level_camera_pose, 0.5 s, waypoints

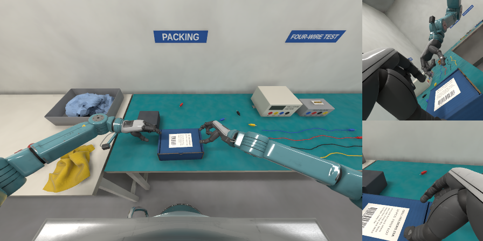R 95 475 306, -70 71 7, 7 -3 100, 33, tips 14 14 124, 15 80 125, 6 44 74. L -123 467 298, 66 75 3, -75 66 -3, 54, tips 17 7 122, 15 -79 125, 7 -44 74. Base. Head 0 50. Camera 615, 0 77 64, 100 0 0
R524619327430571507507497600033t500500500i500500500m500500500 L469617325566575503425566497054t500500500i500500500m500500500 B500500500 E500500

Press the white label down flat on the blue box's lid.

R540610323430571507507497600032t501501500 L453608320567575503426567497033t498479503i499500500m500500499
